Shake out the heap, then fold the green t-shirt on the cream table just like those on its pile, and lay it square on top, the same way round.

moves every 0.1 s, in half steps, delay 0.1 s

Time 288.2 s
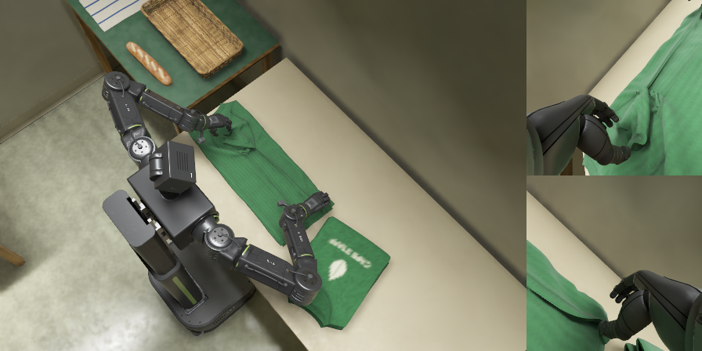C566 R532991434529593524571462559038t513514604i517565605m503565605r490565602l477567592e514931340 L438987511509599504410510457040t512487604i518434606m503434605r489434602l477432592e345923524

hold
R500498500497490502500r500499500l500499500 L502498495501508502500t500498500i500502500m500502500r500502500l500502500
R502496499493482504500t500505500i500498500m500499500 L508496489501514502500t500495500i500503500m500501500
R503494501491474508500t500501500i500499500 L515494478499520503500t500498500i500502500m500502500
R504494500491472508500t500505500i500498500m500498500 L520492466499522503500
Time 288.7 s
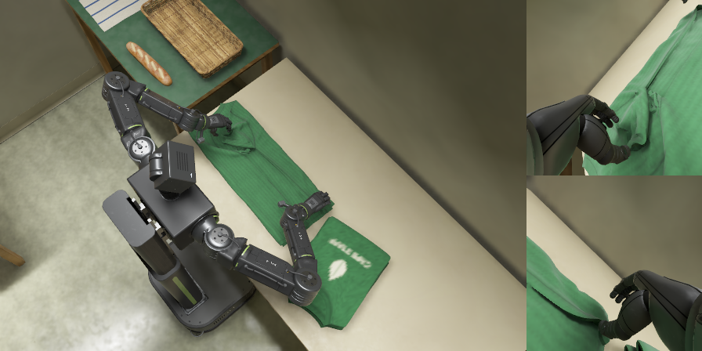C566 R532991434526594523568465565035t513516604i517564605m503564605r490564602l477566592e513929338 L439987510509600504408510462036t513485604i518437606m503435605r489436602l477434592e346922525

R504492500490472506500t500498500i501500500m500499500 L526490456500522504500
R504492500490472506500i501500500 L530488447500522504500
R505490502490472506500i500501500m500501500e498488497 L537486438498522505500e571484524
R506490503490472506500e505476504 L542486431497522504500e585482526
R506488503490472506500e504480507 L546484426497522504500e595480522
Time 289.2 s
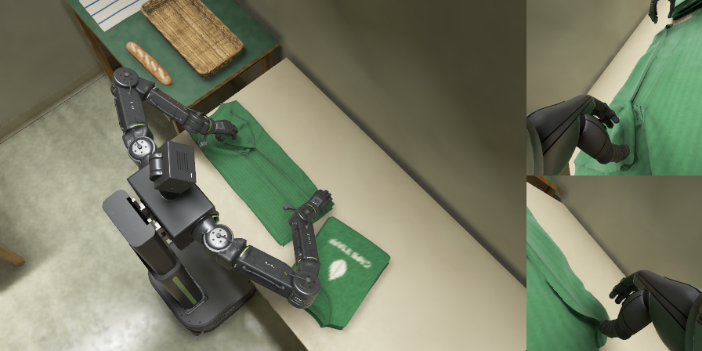C566 R533989434517597520553475581036t513515604i518564605m503563605r490564602l477566592e513925336 L445984499506600502403506478036t513485604i518437606m503436605r489436602l477434592e359920529

R506488503490472506500e508470509 L546486422499522503500e601482517
R505488502491472508500e507470512 L546484419499522503500e607484511
R505490502491472508500 L548486418500522504500
R508490502490474506500 L548488418498522505500
R506492503490472506500e510480522 L548490418497522504500
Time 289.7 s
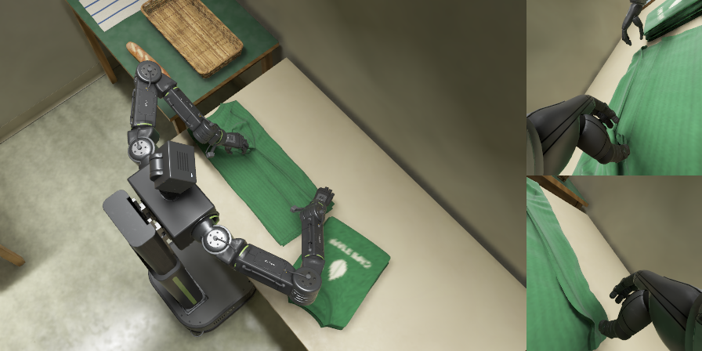C566 R535988435508599515535484592037t513515604i518564605m503564605r490564602l477566592e514919339 L456981482503600501400503494036t512485604i518437606m503436605r489436602l477434592e383916532

R506492503490472506500e509492520 L545492420499522503500
R504494503490472506500r500499500l500499500e508498518 L542494424499522503500
R502496503491474505500t500505500i500497500m500498500 L540496425499522503500
R501498502494476501500t500501500i500499500m500499500 L540500425498520501500
R501500502495478498500t500506500i500497500m500498500 L543504421500518500500e592504464
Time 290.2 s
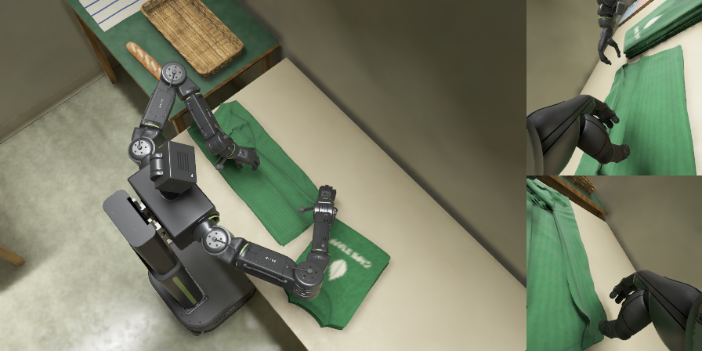C566 R536987435501600508516492598033t513517604i518563605m503563605r490563602l477565592e516918342 L466980464499600500401499511036t512485604i518437606m503436605r489436602l477434592e405915527

R501504502495478498500t500499500i500501500m500499500 L544508416500518500500e596506455
R502506503495478498500i500501500m500499500 L547510412500518500500e595508449
R502506503495480498500i500501500m500501500 L547514407500518500500e592512444
R501508502495480498500m500501500 L547516405500518500500e590514436
R501508502495478498500 L549518404500520500500
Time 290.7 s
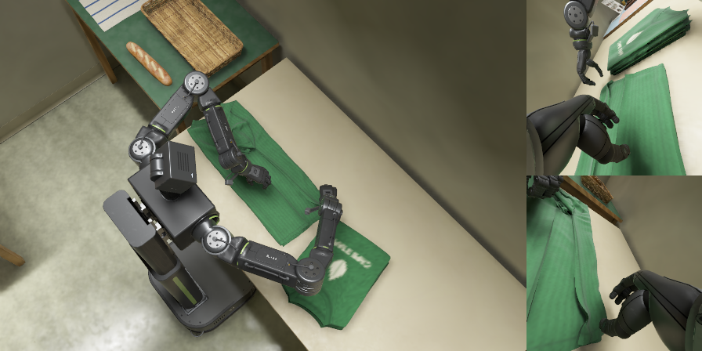C566 R537988436501600504500496600033t513517604i518563605m503562605r490563602l477565592e517918346 L477983445498600501403498525036t512485604i518437606m503436605r489436602l477434592e427917515

R501508502495478498500 L549520404500520500500
R501510502495478498500 L547520405500518500500
R502508503493480499500 L547520407500518500500
R501510502493480499500 L543520409498518501500
R499508503495478498500 L542520415499518498500e540552436
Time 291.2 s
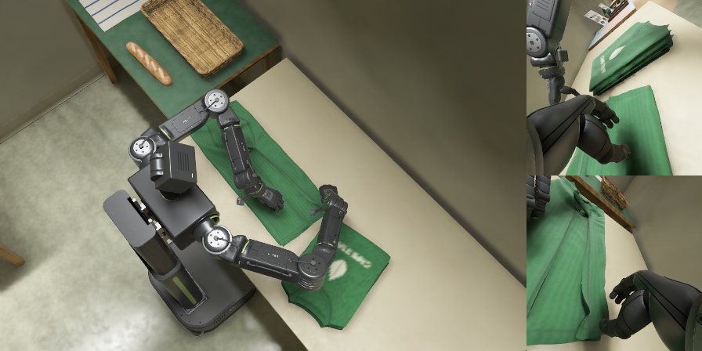C566 R538991436502600500483501599034t513516604i518563605m503563605r490563602l477565592e519920350 L488988424497600502408496539036t512485604i518437606m503436605r489436602l477434592e442922498

R499508503495478498500 L538518421499518498500e530570439
R501508502495478498500 L536518429500518500500e520582445
R499506503495480498500 L533516436500518500500e514578447
R499506503495480498500 L527514446500518500500e508568452
R498504501495480498500 L521512456500518500500e504554459
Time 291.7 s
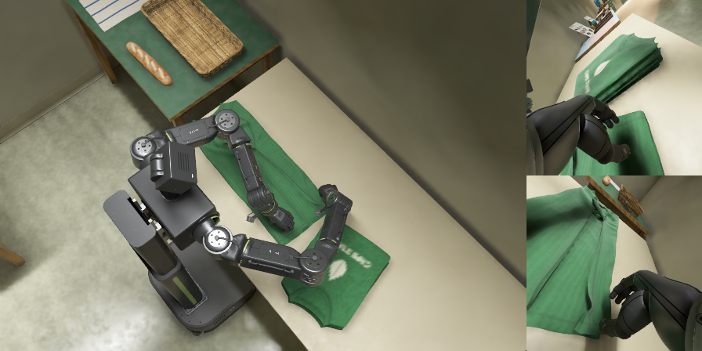C566 R539993436503600496467505594034t513516604i518563605m503563605r490563602l477565592e520922354 L497992407496600503414495551036t512485604i518437606m503436605r489436602l477434592e448937485

R497504502495478498500 L516510471500518500500e501540469
R497502502496480500500 L510506481500518500500e500528479
R498500501496486500500 L504502491499512498500
hold
hold
